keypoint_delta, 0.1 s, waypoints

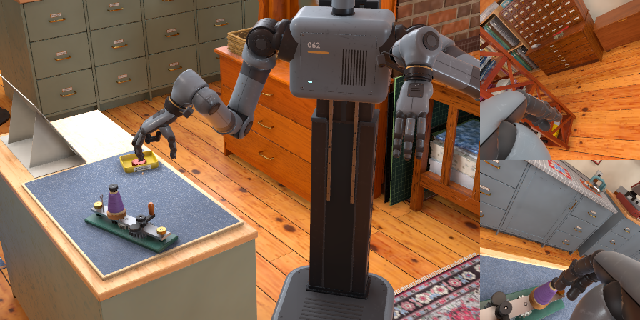R -259 837 1696, 0 100 -1, -100 0 -3, 72, tips 17 2 124, 28 91 125, 6 91 125, -13 40 67. L 351 664 1377, 1 100 0, 28 0 96, 96, tips 17 13 122, 29 -106 123, 6 -107 125, -18 -107 121. Base. Camera 1094, -1 45 89, 100 3 0

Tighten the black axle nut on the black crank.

R525479519506500502497501502t500501500i500500500m500500500r500500500 L501499499497501500499500500 B500500500
